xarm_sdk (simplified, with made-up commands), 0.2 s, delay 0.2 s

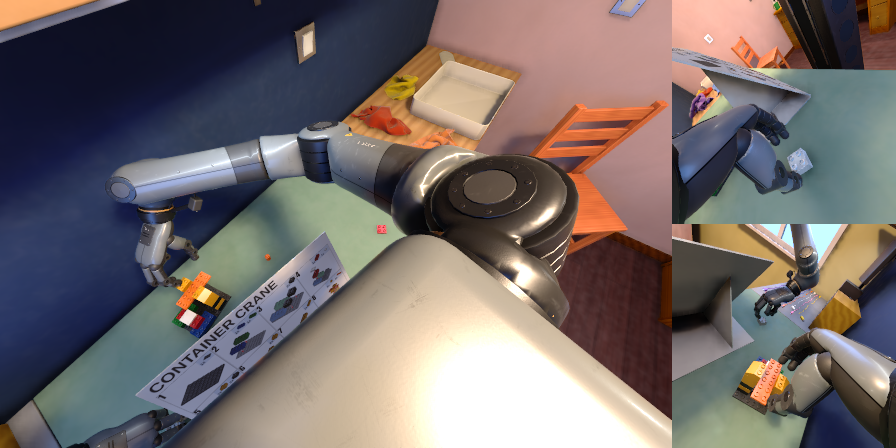R 495 95 185, -14 -4 -99, -42 91 2, 50, tips 16 13 124, 27 79 124, 6 80 125, -13 41 65. L 252 318 57, 0 0 -100, 18 98 0, 55, tips 17 -11 124, 27 -82 125, 6 -83 125, -13 -40 66. Base. Camera 101 -43 737, 38 -34 -86, -66 -75 0
right.set_servo_cartesian([495.2, 95.0, 184.6, 178.6, -8.5, -154.9])
right.set_gripper_position(441)
right.move_thumb(16.5, 13.3, 123.7)
right.move_index(26.5, 79.4, 124.5)
right.move_middle(5.6, 80.0, 124.7)
right.move_ring(-13.2, 40.9, 65.3)
left.set_servo_cartesian([252.3, 317.9, 57.0, 179.9, 0.2, 169.5])
left.set_gripper_position(488)
left.move_thumb(16.9, -10.9, 123.9)
left.move_index(26.8, -82.4, 124.6)
left.move_middle(5.6, -82.6, 124.7)
left.move_ring(-13.1, -39.9, 66.2)
base.move(0.0, 0.0, 0.0)

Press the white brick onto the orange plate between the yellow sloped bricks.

right.set_servo_cartesian([465.3, -6.0, 192.0, 178.9, -4.9, -155.0])
right.set_gripper_position(443)
right.move_thumb(16.6, 12.6, 123.9)
right.move_index(26.8, 79.3, 124.5)
right.move_middle(5.6, 80.0, 124.9)
right.move_ring(-13.4, 41.0, 65.9)
left.set_servo_cartesian([252.2, 316.7, 52.5, 179.8, 0.2, 169.6])
left.set_gripper_position(493)
left.move_thumb(16.9, -10.6, 123.9)
left.move_index(26.5, -82.6, 124.6)
left.move_middle(5.6, -83.0, 124.7)
left.move_ring(-13.3, -40.1, 65.9)
